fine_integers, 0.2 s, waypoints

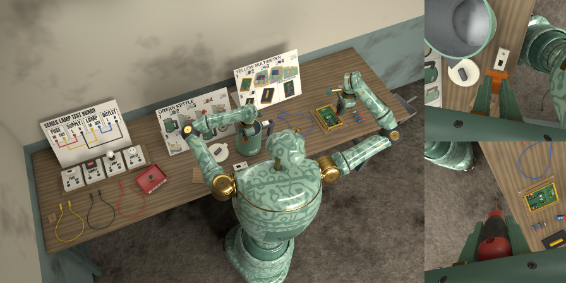R 350 -389 419, 0 0 -100, 100 -2 0, 32. L 373 68 266, -2 1 -100, -98 -17 1, 13. Base. Camera -588 352 1862, 52 -6 -85, -17 -99 -3
35036,-38925,41852,22445,21923,-23,3196,37315,6759,26613,24056,-20189,-306,1273,0,0,0

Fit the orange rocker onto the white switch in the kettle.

35044,-38913,41880,22452,21930,-8,0,39071,985,27470,24042,-20154,-137,0,-2,-7,0
